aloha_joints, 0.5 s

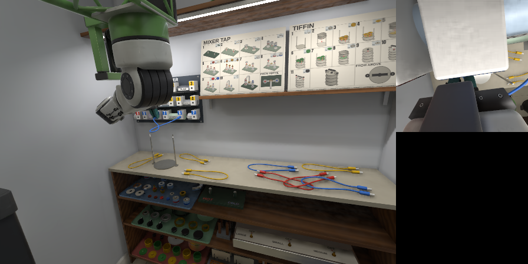R joints -67 73 56 63 -63 -88 14, 901 367 291, 40 0 -92, -1 -100 0, 14. Torso joints 463. Base. Camera -94 -295 476, 90 34 -26, 34 -94 -7
[-1.164, 1.271, 0.969, 1.104, -1.102, -1.532, 0.252, 0.14, 0.463, 0.000, 0.000, 0.000]

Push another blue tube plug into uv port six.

[-1.172, 1.263, 0.965, 1.116, -1.103, -1.525, 0.255, 0.30, 0.463, 0.000, 0.000, 0.000]
